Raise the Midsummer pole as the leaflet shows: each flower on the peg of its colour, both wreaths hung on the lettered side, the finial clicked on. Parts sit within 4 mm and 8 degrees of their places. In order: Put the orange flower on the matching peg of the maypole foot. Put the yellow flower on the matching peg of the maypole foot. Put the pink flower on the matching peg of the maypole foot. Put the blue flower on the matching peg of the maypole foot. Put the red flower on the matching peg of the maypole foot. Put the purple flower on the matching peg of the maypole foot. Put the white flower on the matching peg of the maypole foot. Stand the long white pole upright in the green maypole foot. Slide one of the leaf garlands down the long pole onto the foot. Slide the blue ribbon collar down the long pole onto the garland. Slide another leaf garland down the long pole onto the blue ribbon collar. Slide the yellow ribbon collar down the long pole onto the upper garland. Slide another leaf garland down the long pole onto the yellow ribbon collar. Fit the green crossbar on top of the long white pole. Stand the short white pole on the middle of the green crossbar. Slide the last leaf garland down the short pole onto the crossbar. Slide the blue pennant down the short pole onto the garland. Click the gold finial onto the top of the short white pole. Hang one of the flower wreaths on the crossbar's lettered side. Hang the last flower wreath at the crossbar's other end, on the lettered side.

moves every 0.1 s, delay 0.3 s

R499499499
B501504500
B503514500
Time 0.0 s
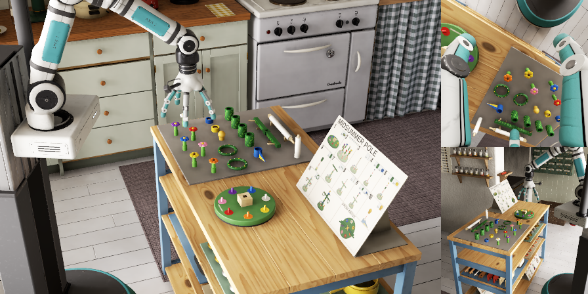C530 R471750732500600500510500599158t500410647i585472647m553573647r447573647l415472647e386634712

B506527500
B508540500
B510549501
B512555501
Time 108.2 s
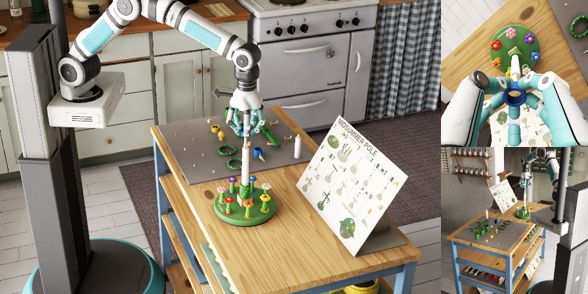C530 R517745689500600500595500532028t500478646i521493645m514517646r487517646l480493645e429653731

Rt500510495i487504494r511488492
R499499501
hold
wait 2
R499510500t500509496i489503494m490490493r509490493l513503493
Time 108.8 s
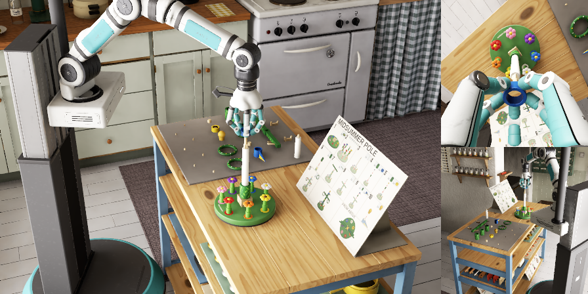C530 R517745689500600500595500532028t500478646i521493646m514517646r487517646l480493645e429652731

R499521500501500501500t500508496i490502495m491492494r508491494l511502494
R499526500t500507497i491502496m492492495r508492495l510502495
R500525499t500506497i492502496m492493495r507493495
R499520500i492502497m493493496l509502496
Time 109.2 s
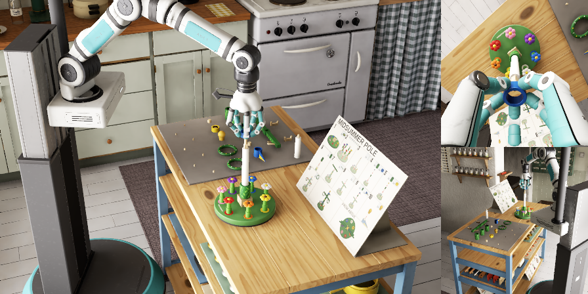C530 R517750689499600500595501532028t500477646i521493646m514518646r487517646l480493645e431654730

R498515500500500499500i493502497m493494496r507494496
R498512500502500495500l508502496
R497512499504500490500r506494496
R496512499505500486500
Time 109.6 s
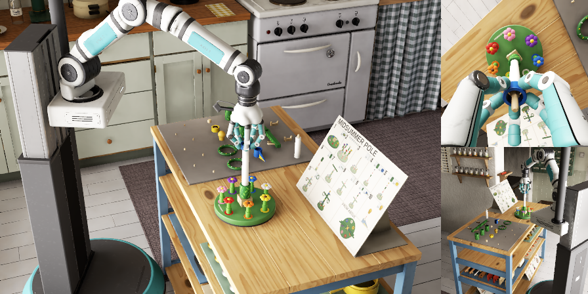C530 R517759689499600501595501532029t500477646i522492646m514518646r487517646l480493645e433657729

R496513499506500484500t500506498l508502497
R497511499506500482500m494494496
R497510499507500482500t500505498i493501497
R496509499507500482500
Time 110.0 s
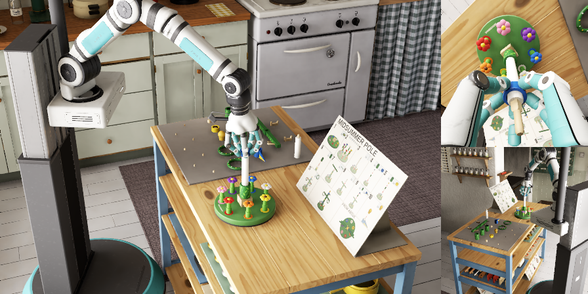C530 R517765689518598507593480531029t500478646i522493646m514518646r487518646l480493645e428653727

R497509500507500482500
R497510500506500483500m494491495l505502497
R497511499506500484500
R498517499504500489500
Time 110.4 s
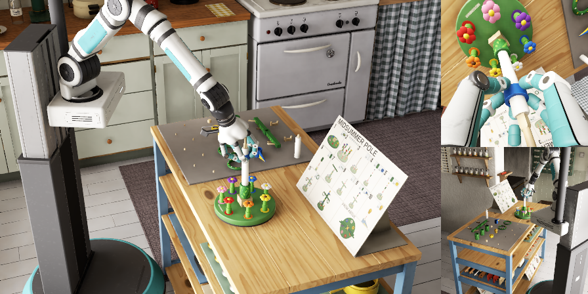C530 R517769689544588516584453528030t500477646i523493646m514520646r487518646l481493645e423651724

R499527500
R500533501
R500533501
R499529501t501502499m493491495r507493496l506502498
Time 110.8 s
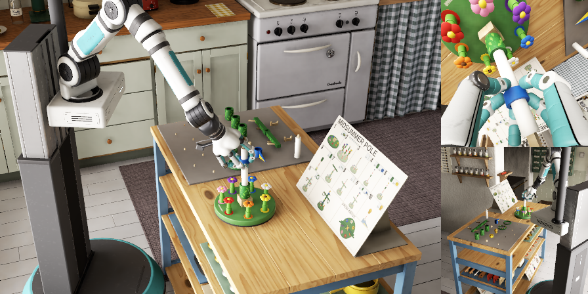C530 R516777688557580520576440525029t500479645i523493646m515520647r487518646l480494645e424654719

R499522501
R500512501
hold
hold
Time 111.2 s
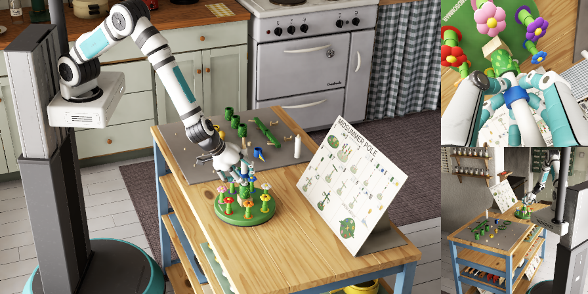C530 R516790688557580520576440525030t500478645i523492646m515519647r487518646l480494645e429661715

hold
R500500501t500502500i494502498m494493496r505495497l504501498
R500501501t500501500i498501499m498498499r502498499l502500499
Rt500499500i501500500m500501500r500501500l499500500
hold
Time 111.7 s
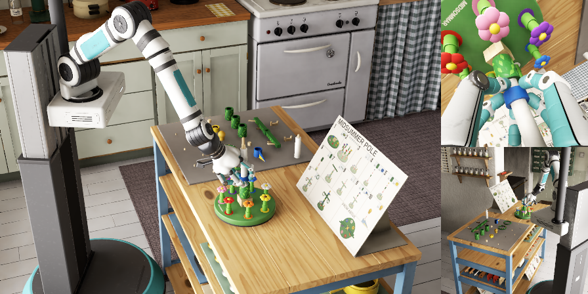C530 R516791688557580520576440525030t500478645i523492646m515519646r487518646l480494645e429662715

Rt500498500m500500499r500500499
R499498501t500497501i501499500m500500499r500500499l499499500
R499493501t500494501i503498500m502502499r498502499l497499500
R499487500t500489502i507497500m504505500r494507500l492497501
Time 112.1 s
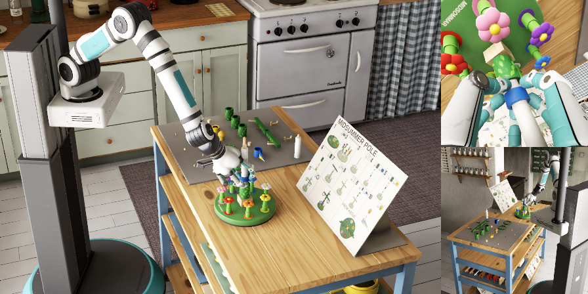C530 R517791688557580520576440525032t500479644i524492646m516521647r486520647l478494645e430662715

R494482499t500486501i509497500m506508500r493509500l489496501
R488481496t500489501i509497500m505508500r493509500l489496501
R478483492m503505500r496505500
R470485491i503499500l495499500
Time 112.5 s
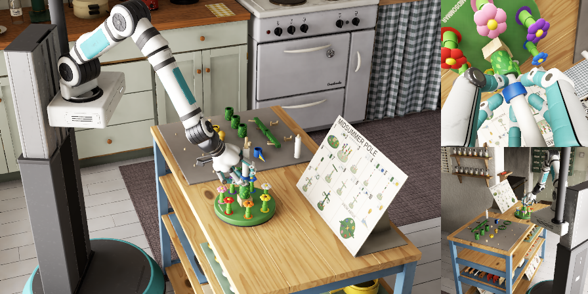C530 R516786688557580520576439525047t500468646i530490646m519526646r482525646l472491646e427659716

R466486498502499503500l498499500
R468488509503499507500
R478493527505497512500
R489497542506496516500
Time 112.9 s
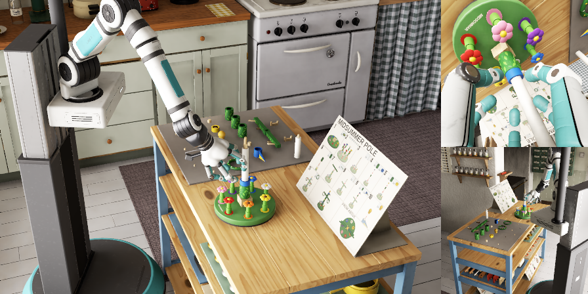C530 R504780686556580521576440525059t500462646i536488646m522530646r478530646l464489646e419652717

R495499550506496518500
R496499552506496517500
R498499553504496515500
R500500555502497512500
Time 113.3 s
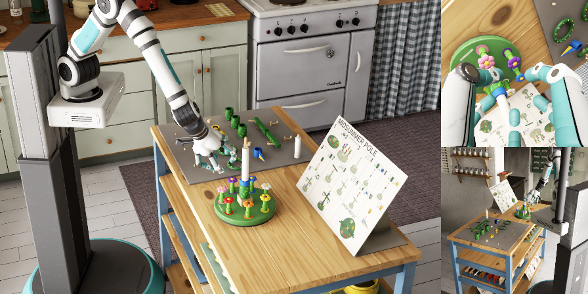C530 R497778702537588531586455524059t500462646i536488646m522530646r478530646l464488646e419648724

R504501556499498509500
R508501555496499506500
R510501555494500504500
R510501555494500503500
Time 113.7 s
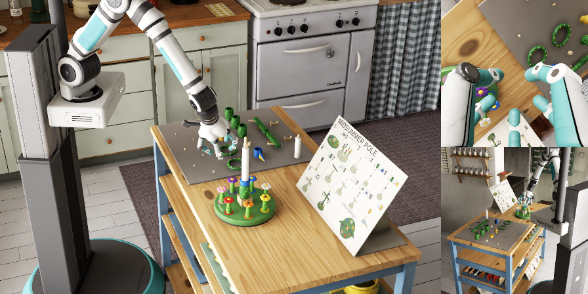C530 R498779726519592534592472526059t500462646i536488646m522530646r478530646l464488646e423647735

R510502554494500503500
R511502554494500503500
R511502554494500503500
R511501554494500503500
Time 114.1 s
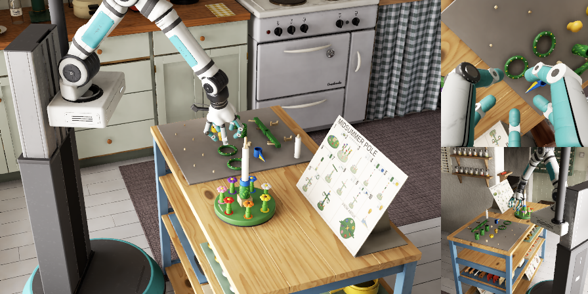C530 R504780750513596525594480529059t500462646i536488646m522530646r478530646l464488646e426646748

R510501553494500503500
R510501553493500503500
R511501553493500503500
R510502554494500503500
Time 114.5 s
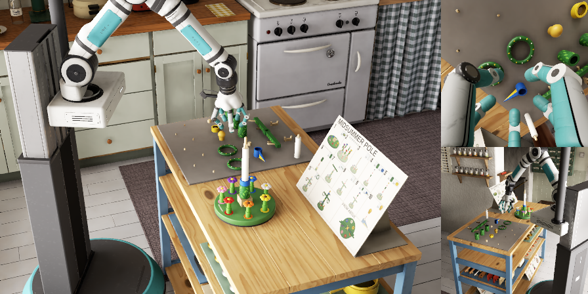C530 R509781774507599515595488530059t500462646i536488646m522530646r478530646l464488646e431649760

R510504553494500503500
R508508551495500502500
R504519544496500501500
R500529536498500501500
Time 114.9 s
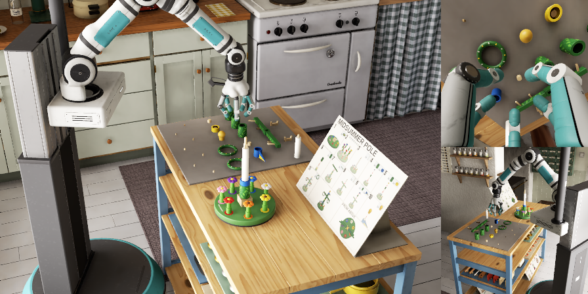C530 R515783798502600505595497531059t500462646i536488646m522530646r478530646l464488646e437656774

R497528523
R496521511500500500500
R497510504
hold
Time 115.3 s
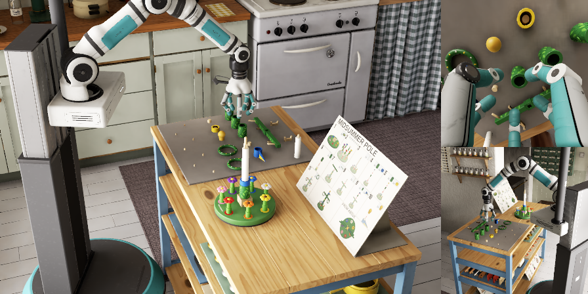C530 R517794815499600500595501531059t500462646i536488646m522530646r478530646l464488646e443667784

hold
hold
hold
hold
R499499498
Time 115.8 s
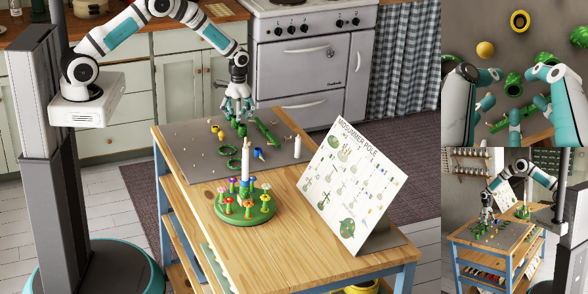C530 R516796816500600500595500531059t500462646i536488646m522530646r478530646l464488646e443669785

hold
R499498498
hold
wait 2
R504507498t500503500i497501500m498498500r501498500l503501500
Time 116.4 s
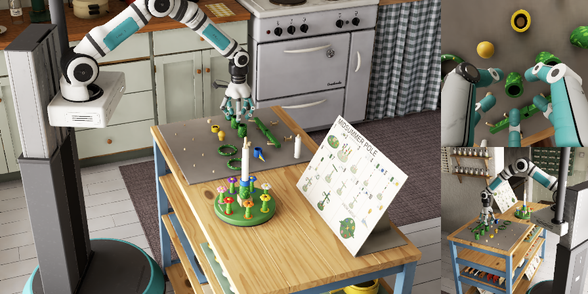C530 R516796815500600500595500531059t500462646i536488646m522530646r478530646l464488646e443668785

R510515496t500506500i494502500m496495500r503495500l506502500
R511521496t500509500i491503500m494492500r505492500l509503500
R507524497t500511500i490504500m493491500r507491500l511504500
R503522498t500506500i495502500m497496500r503496500l505502500
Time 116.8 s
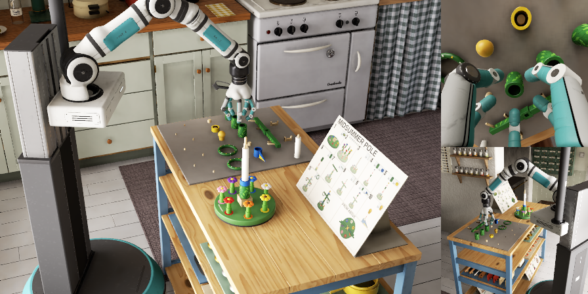C530 R518800815500600500595500531055t500465646i533489646m521529646r479529646l467489647e446672785

R500517499t500504499i494502498m496495498r504495498l506502498
R499509499t500501500i499500500m499499500r500499500l501500500
Rt500503500i496501500m498497500r502497500l503501500
hold
